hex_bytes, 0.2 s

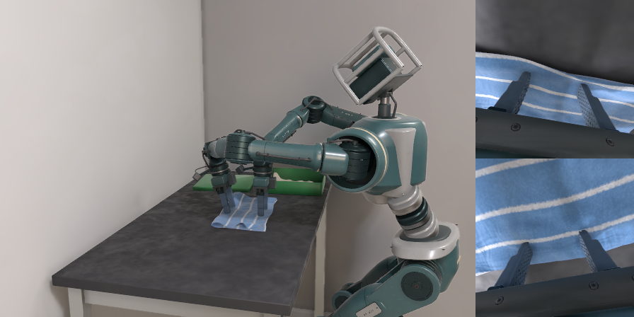R 80 503 1578, 0 100 0, 22 0 98, 66. L -35 502 1606, 24 97 -6, 22 0 98, 66. Base. Camera 1300, 0 20 98, 100 1 0

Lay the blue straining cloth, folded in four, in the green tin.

80680284380080080065880F7FE83980080080066C800800800
